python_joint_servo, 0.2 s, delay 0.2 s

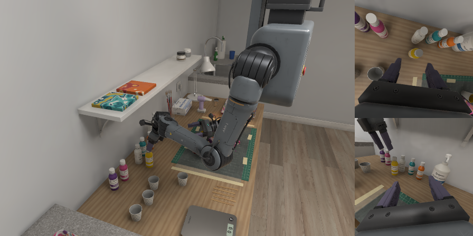R joints 11 44 -78 84 39 14 -156, 432 -155 152, 80 57 -17, 59 -73 35, 75. L joints 8 7 -18 91 -23 -71 -130, 530 118 177, 40 -11 -91, 10 -98 16, 64. Torso joints 681. Base. Camera -100 968 888, 43 -77 -46, -87 -49 0
right.servo_j([0.191, 0.761, -1.364, 1.461, 0.683, 0.245, -2.724])
right.gripper.move(0.075)
left.servo_j([0.142, 0.122, -0.319, 1.591, -0.408, -1.238, -2.261])
left.gripper.move(0.064)
torso.move(0.681)
base.move(0.000, 0.000, 0.000)

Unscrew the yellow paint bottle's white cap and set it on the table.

right.servo_j([0.192, 0.763, -1.365, 1.463, 0.680, 0.245, -2.723])
right.gripper.move(0.072)
left.servo_j([0.202, 0.097, -0.354, 1.510, -0.431, -1.298, -2.280])
